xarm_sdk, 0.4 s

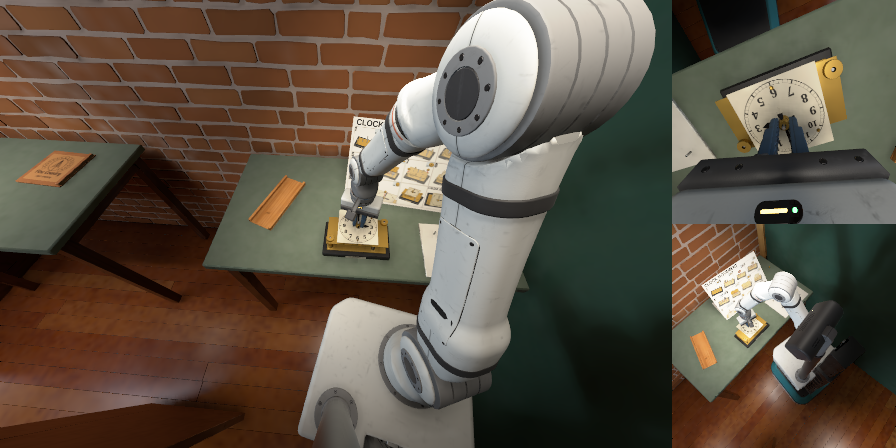R 400 207 113, -1 0 -100, 7 100 0, 14. Base. Camera -8 169 708, 53 15 -83, 27 -96 0
arm.set_servo_cartesian([399.7, 206.7, 112.9, -179.8, -0.3, 176.1])
arm.set_gripper_position(111)
base.move(0.0, 0.0, 0.0)

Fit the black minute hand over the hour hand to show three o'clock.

arm.set_servo_cartesian([399.4, 206.5, 113.0, -179.8, -0.3, 176.1])
arm.set_gripper_position(230)
